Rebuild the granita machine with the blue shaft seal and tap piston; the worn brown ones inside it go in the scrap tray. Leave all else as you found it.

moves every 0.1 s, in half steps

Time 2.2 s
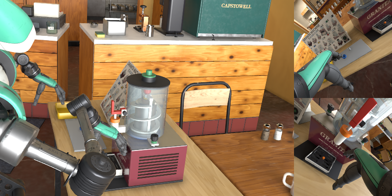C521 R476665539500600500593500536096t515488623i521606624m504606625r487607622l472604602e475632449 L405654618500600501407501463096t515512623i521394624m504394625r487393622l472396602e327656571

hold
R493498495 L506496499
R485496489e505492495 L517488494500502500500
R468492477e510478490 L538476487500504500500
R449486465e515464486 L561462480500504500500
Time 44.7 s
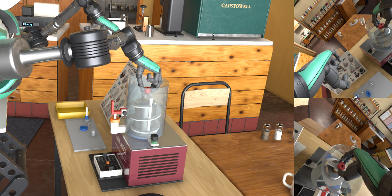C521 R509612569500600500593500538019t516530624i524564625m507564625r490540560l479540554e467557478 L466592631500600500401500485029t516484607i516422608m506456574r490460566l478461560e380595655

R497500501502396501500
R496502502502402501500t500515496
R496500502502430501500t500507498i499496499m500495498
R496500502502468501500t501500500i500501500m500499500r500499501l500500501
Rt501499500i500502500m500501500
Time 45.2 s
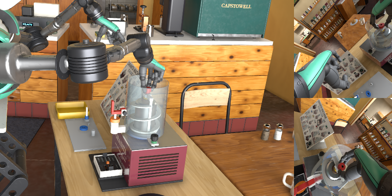C521 R509612569501600501555499584021t515529624i524564626m507565625r490541558l479540553e467563469 L466592631500600500401500485029t516484607i516422608m506456574r490460566l478461560e380595655

R496500500501498503500t501499500i500502500m500502500
R497500501499500502500t501499500i500503500m500502500
Rt500497500i500504500m500503500
Rt500495500i500505500m500505499r500500503l500500502
R501500498m500504499r500500504l500500503
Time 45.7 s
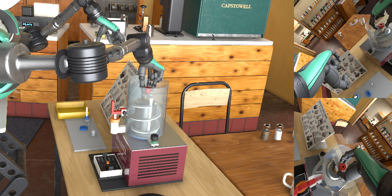C521 R508612569500600500554500584029t516526624i524569626m507570626r490540560l479540554e467563469 L466592631500600500401500485029t516484607i516422608m506456574r490460566l478461560e380595655

Rt500497500m500502500r500499503l500500503
R501500498500524500500r500500502l500500503
R500500500500562500500r500500502
R497498501500588500500l500500502e501476532
R499498502501602498500r500500502
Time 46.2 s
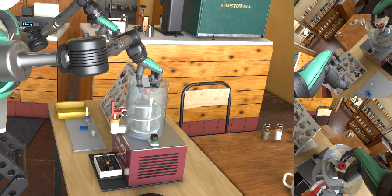C521 R508612569499600500587500550034t515523624i524571626m507572626r491540564l478540558e467560472 L466592631500600500401500485029t516484607i516422608m506456574r490460566l478461560e380595655

R502498501501608498500
R502498501500612500500l501500501
R502498501498612499500r499500501
R499498502498612499500
R497498501498612499500
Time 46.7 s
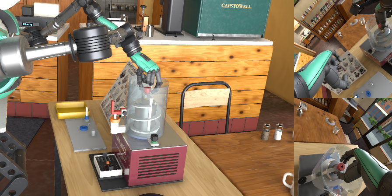C521 R509612569500600502592501461034t515523624i524571626m507572626r490540566l479540560e466557495 L466592631500600500401500485029t516484607i516422608m506456574r490460566l478461560e380595655

R497500501497614501500
R497500501497600501500t500503500i500495500m500496500e467518604
R497500501500558500500t500504500i500494500m500494500
Ri500494500
R499498497500504500500t499504500i500494500m500494500
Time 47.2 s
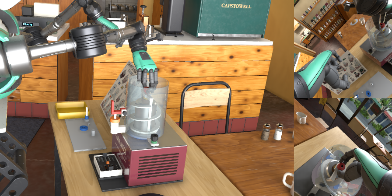C521 R509612569500600501547501412024t516526624i524565626m507566626r490540566l479540560e461561514 L466592631500600500401500485029t516484607i516422608m506456574r490460566l478461560e381595655

Ri500494500m500494500
Rt499499500i499499500m500494500
R499500502500486500500t500501499i499497499m500499499
R499500502500446500500t500508498i499495498m499497498r500501499l500500499
R500500500500408500500t501515497i499491498m499493497r500500497l500500497
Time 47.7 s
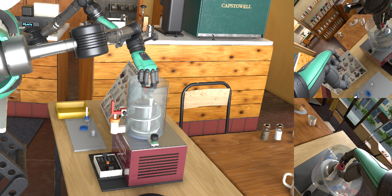C521 R509612569500600501568500426021t515527624i524564626m506563625r490540565l479540559e462559510 L466592631500600500401500485029t516484607i516422608m506456574r490460566l478461560e381595655

R498500499499390502500t501518496i498489497m500491497
R498500499499388502500m500492497r500500497
R499502502500388500500i498488496r500500497l501501498
R496502502500388500500l501501498
R496502502501388503500t501516495r500500497l501501498
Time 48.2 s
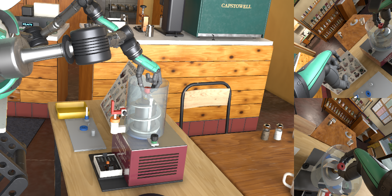C521 R509612569500600500598500521019t515529624i524564626m506562625r490540561l479540555e467556483 L466592631500600500401500485029t516484607i516422608m506456574r490460566l478461560e380595655

R494502501501390503500m500491496r500501497l500500498
R494502501502396501500
R494502501502406501500t501513496i499489497m500492497l500500498
R494502501502436501500t501505499i499496499m500497499l501500500
Rt501500500i500501500m499500500r500499501l500500501
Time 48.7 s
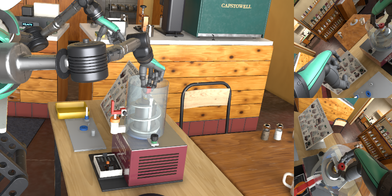C521 R509612569501600501555499584020t514528624i524564626m506563626r490541558l479541553e467563469 L466592631500600500401500485029t516484607i516422608m506456574r490460566l478461560e381595655

R494502501501494503500t501499500i500502500m500501500
R496502500501502503500t501499500i500502500m500502500l500500501
R497502501499532502500t501498500i500502500m500502500
R497502501499568502500t501496500i500504500m500504500r500500501
R500500500500592500500t500495500i500506499m500507499r500500502l500500502
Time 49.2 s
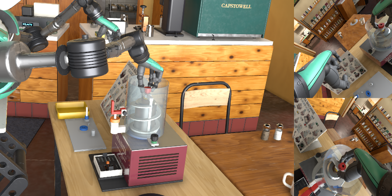C521 R508612569500600500572500570027t515526624i524568626m506568626r490540560l478541554e467561470 L466592631500600500401500485029t516484607i516422608m506456574r490460566l478461560e380595655

R500500500500606500500i500504499m501506499
R503498499500614500500r500500502
R504498500501616498500m501500500r500500502l500500502
R503498502499614497500m500498500r500500502
R502498501498614499500r500500502
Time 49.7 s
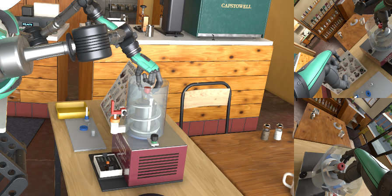C521 R509612569500600501595501468034t515522624i524571625m507572625r490540563l478540557e466556491 L466592631500600500401500485029t516484607i516422608m506456574r490460566l478461560e381595655

R500498500498616499500r500500502l501500501
R498500499498616499500r500500502
R498500499500594500500t500504500i500496500m500495500r500501502l501499502
R498498499500550500500
R498498499498516499500t500504500i500496500m500495500l500499501
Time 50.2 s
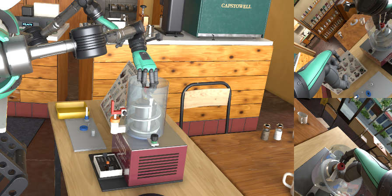C521 R508612569500600501548501412028t515525624i524569625m506568625r490540566l479540559e461561514 L466592631500600500401500485029t516484607i516422608m506456574r490460566l478461560e381595655

R499498497498504499500t500504500i500496500m500495500
Ri500496500m500495500
R500500500500502500500t500504500i500496500m500495500
R499500502500480500500t500499500i499500500m500495500
R500500500500436500500t501505499i499498500m500498499r500500499
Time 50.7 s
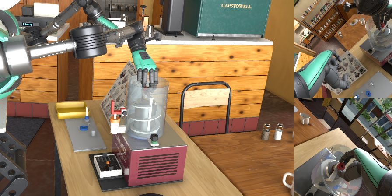C521 R508612569500600500556500417022t515527624i524566626m506563626r490540566l479539560e461560513 L466592631500600500401500485029t516484607i516422608m506456574r490460566l478461560e381595655

R500502500500402500500t501511497i499494498m500495497r500500497l500500497
R500502500499390502500t501517495i499491497m499492496l501500497
R500502500499388502500r500500497
R499500502499388502500i499491498r500500497l501501498
R497500501502388501500t501516496l501500498
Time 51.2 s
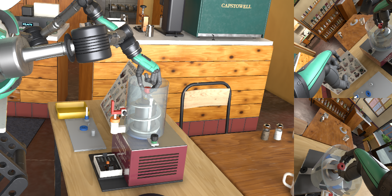C521 R509612569500600500600500495019t515529624i524565625m505562625r490540562l479540556e467556487 L466592631500600500401500485029t516484607i516422608m506456574r490460566l478461560e381595655

R497502501502388501500r500500497l500500498
R496502500502392501500r500500497l500500498
R496502502499398502500
R496502502500410500500t500511497i498493498m501493498l500500499
R496502502502444501500t500503499i499498499m500497499r500500501
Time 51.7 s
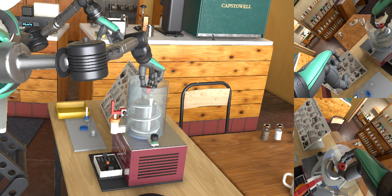C521 R509612569501600500562500579019t515530624i524565626m505563625r490540559l479540553e467562469 L466592631500600500401500485029t516484607i516422608m506456574r490460566l478461560e381595655

R496502502501478503500t501500500i500501500m500500499l500500501
R494502501501496503500t501499500i501502500m500501500
Rt501499500i500502500m500502500
Rt501498500i500503500m500502500
Rt501494500i500505500m500506500r500500501l500500501
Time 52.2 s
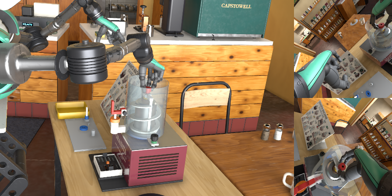C521 R508612569501600501554499584025t515527624i524568625m505566625r490540560l479540554e467563469 L466592631500600500401500485029t516484607i516422608m506456574r490460566l478461560e381595655

Rt500495500i500504500m501507500r500500502l500500502
R500500500m501506500l500500503
R501500498500508500500m501502500r500500502
R501500498500538500500i499500500m501499500r500500502
R501500498499572502500r500500502l500500502
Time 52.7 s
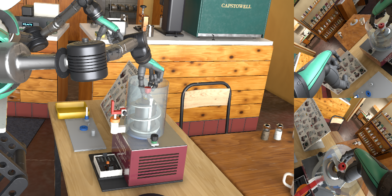C521 R508612569500600501563499577034t515523624i524572625m506572625r491540563l478540557e467562469 L466592631500600500401500485029t516484607i516422608m506456574r490460566l478461560e380595655

R499498502500594500500m500499500r500500502
R499498502500606500500r500500502
R501498503499612497500
R502498501498614499500l501499501
R502496501498614499500
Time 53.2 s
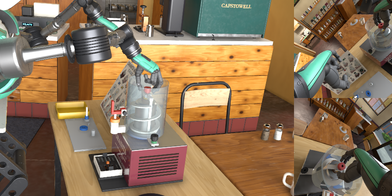C521 R509612569499600501598501482034t515523624i523571625m506571625r491540565l479539560e467556486 L466592631500600500401500485029t516484607i516422608m506456574r490460566l478461560e381595655

R500498500498612499500
R498500499498612499500
R497498501500612500500i500499500m500499500
R497498501500584500500t500504500i500495500m500495500
R497500501497540501500
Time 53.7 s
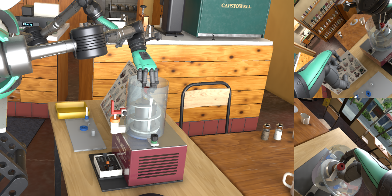C521 R509612569500600501548501413029t515525624i523569626m506569625r491540566l479539560e461561513 L466592631500600500401500485029t516484607i516422608m506456574r490460566l478461560e381595655

Rt500504500i500495500m500495500
R499500497500502500500t500504500i500495500m500495500
Rt500504500i500495500m500495500
Rt500499500i500499500m500495500
R499500502500472500500t500504499i500497499m500498499
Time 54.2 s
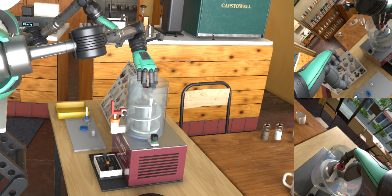C521 R509612569500600501548501413023t515526625i524565626m506563626r491540566l479539560e461561515 L466592631500600500401500485029t516484607i516422608m506456574r490460566l478461560e381595655

R499500502500428500500t501511497i499494498m500496498r499501498l500500498
R500500500500398500500t501516496i499491498m500493497r500500497
R498500499499388502500t500513497i499492498l501500497
R498500499499388502500t500514496m500492497r500500497
R497500501500388500500t500516495i498491497m499492496r500500497l501501497
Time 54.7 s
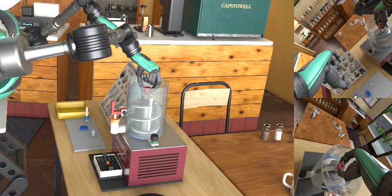C521 R509612569500600500599500489020t516529624i524564626m506564626r490540562l479539557e466556491 L466592631500600500401500485029t516484607i516422608m506456574r490460566l478461560e380595655

R497502501500388500500
R497502501501388503500m500491496r500500497l500500498
R497500501501394503500t501515496i499491497l500500498
R497502501502402501500
R497500501502418501500t500509498i499494499m500494498
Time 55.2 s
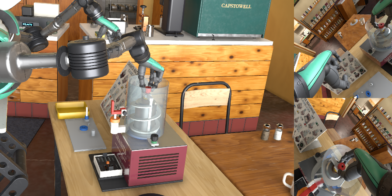C521 R509612569500600500571500570019t515529624i524564625m506564625r491540559l479540553e467561471 L466592631500600500401500485029t516484607i516422608m506456574r490460566l478461560e380595655

R496500500502452501500t500502500i499499500m499499500r500500501l500500501
Rt500499500i500501500m499501500
R497502501501498503500i500502500m500501500
R497502501501510503500t501498500i500502500m500502500
R498500499499546502500t501498500i500503500m500502500
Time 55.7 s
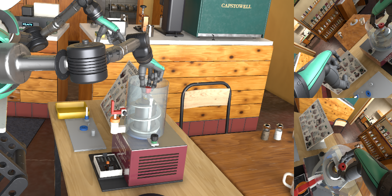C521 R508612569500600501556499583024t515528624i523566626m506567626r491540560l479540554e467563469 L466592631500600500401500485029t516484607i516422608m506456574r490460566l478461560e380595655

R500500500500580500500t500495500i500506500m500505500r500500502l500500501
R500500500500598500500m501505499l500500502e503478547
R500498500500606500500i500503500m501503499
R502498501500612500500r500500502l500500502
R503498502499614497500m500499500
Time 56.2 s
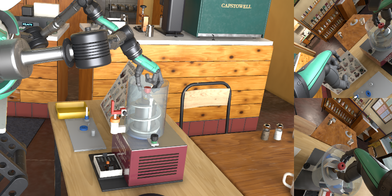C521 R508612569499600502600501499034t515523624i524572626m507572625r491540562l478540557e467558482 L466592631500600500401500485029t516484607i516422608m506456574r490460566l478461560e381595655

R502498501498614499500r500500502l500500502
R500498500498614499500r499500502
R497498501498612499500l500500502
R497500501499610502500t500501500i500497499m500499500r500500502
R497500501499576502500t500504500i500494499m500495500e471512579
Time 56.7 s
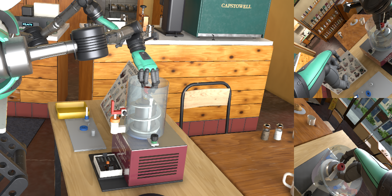C521 R509612569500600501553501415032t515523624i524570625m506571625r490540565l478539559e463561510 L466592631500600500401500485029t516484607i516422608m506456574r490460566l478461560e381595655

R497500501497532501500i500495500
R499496497498508499500t500504500i500496500m500495500l501500500
Rt500504500i500496500m500495500
Ri500495500m500495500
R500500500500498500500t500499500i500501500m500495500
